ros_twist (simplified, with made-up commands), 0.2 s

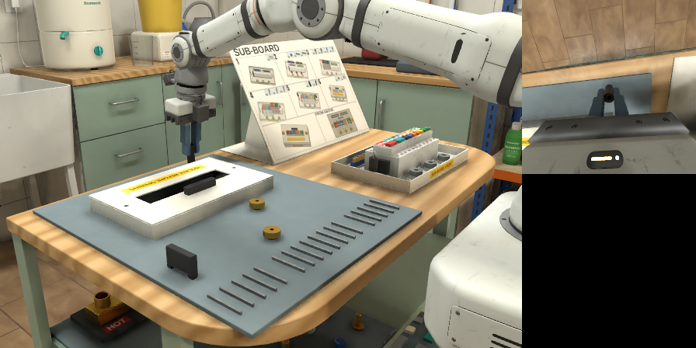R 832 -46 46, 10 -1 -99, -4 -100 1, 16. Base. Camera -10 674 373, 62 -71 -34, -76 -65 -1

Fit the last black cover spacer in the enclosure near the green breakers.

twist: {linear: {x: 0.000, y: -0.002, z: 0.073}, angular: {x: 0.00, y: 0.00, z: 0.00}}
gripper: {position: 0.000}
cmd_vel: {linear: {x: 0.000, y: 0.000}, angular: {z: 0.00}}
